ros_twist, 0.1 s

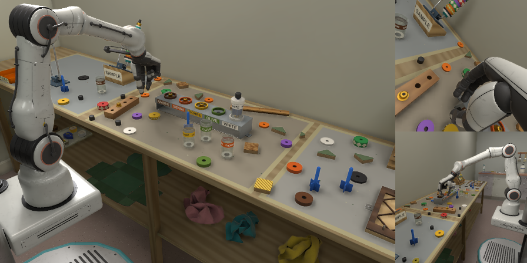R 627 210 927, 0 0 -100, 85 53 0, 27, tips 22 42 176, 34 90 178, 9 91 178, -14 57 93, -30 56 84. Base. Camera -229 -932 1518, 63 59 -50, 69 -73 1

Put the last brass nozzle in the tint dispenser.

twist: {linear: {x: -0.144, y: 0.166, z: -0.019}, angular: {x: 0.00, y: 0.01, z: 0.32}}
gripper: {position: 0.028}
thumb: {thumb_x: 0.000, thumb_y: 0.000, thumb_z: 0.000}
index: {index_x: 0.000, index_y: 0.000, index_z: 0.000}
middle: {middle_x: 0.000, middle_y: 0.000, middle_z: 0.000}
ring: {ring_x: 0.000, ring_y: 0.000, ring_z: 0.000}
little: {little_x: 0.000, little_y: 0.000, little_z: 0.000}
cmd_vel: {linear: {x: 0.000, y: 0.000}, angular: {z: 0.00}}
